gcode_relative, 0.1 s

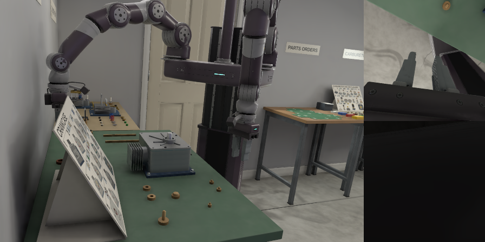R 529 -365 144, -1 1 -100, -58 -81 0, 57. L 244 218 101, 0 0 -100, -39 -92 0, 32. Base. Camera 1172 485 426, -85 -47 -23, -50 86 8

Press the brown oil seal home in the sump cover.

T1 G91 G1 X-0.5 Y-0.9 Z-23.0
